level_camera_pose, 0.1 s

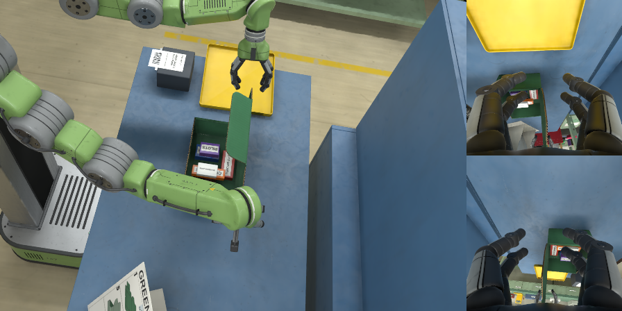R 159 1082 464, 13 93 33, -99 10 9, 59, tips 19 -37 147, 18 38 147, -18 37 146, -18 -37 147. L 200 1084 906, 7 94 -35, 99 -11 -9, 58, tips 18 37 147, 18 -37 147, -18 -38 147, -18 38 147. Base. Camera 2064, 12 85 51, 99 -13 0
R540770366513593533401510509059t500500500i500500500m500500500r500500500 L550771476507594465599489491058t500500500i500500500m500500500r500500500 B500500500

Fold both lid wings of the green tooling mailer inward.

R540771366513593533401510509057t500502500i500498500m500498500r500502500 L550771476507594465599490491056t500498500i500502500m500502500r500498500
